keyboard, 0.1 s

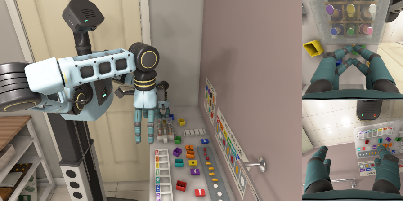R -29 375 545, 0 100 0, 15 0 99, 112, tips 19 -66 131, 19 66 131, -19 66 131, -19 -66 131. L 42 767 1216, 0 100 0, -100 0 1, 0, tips 18 9 133, 19 -6 130, -19 -5 130, -19 5 130. Base. Camera 831, -2 46 89, 100 5 0

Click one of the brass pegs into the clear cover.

L> z5 thumb 1 0 -2
